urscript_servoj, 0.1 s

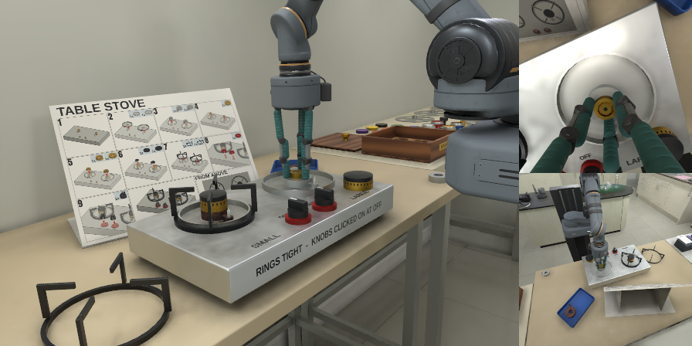R joints -64 70 31 108 -12 47 142, 483 108 103, 0 0 -100, 34 -94 0, 32. Torso joints 800. Camera -94 811 356, 68 -69 -27, -72 -69 -5
servoj([-1.1244, 1.2184, 0.5497, 1.8923, -0.2120, 0.8143, 2.4836])
rq_move(191)
set_torso([0.800])

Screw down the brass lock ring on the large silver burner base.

servoj([-1.1253, 1.2193, 0.5496, 1.8923, -0.2120, 0.8143, 2.4924])
rq_move(171)
